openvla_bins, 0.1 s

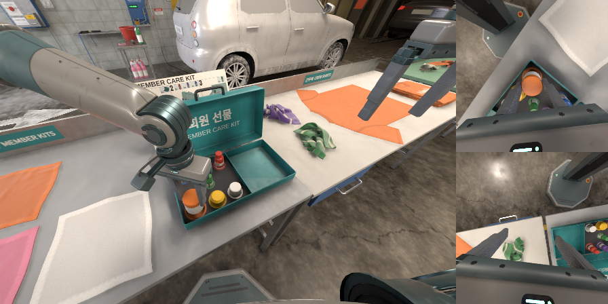R 392 -95 363, 0 71 70, -99 8 -9, 128. L -103 133 439, 0 71 70, -96 -19 20, 55. Base. Head -7 45. Camera 1350, 0 -71 -71

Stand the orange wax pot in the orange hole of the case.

128 128 128 128 128 128 255 129 131 131 128 128 128 100 128 128 128 128 128
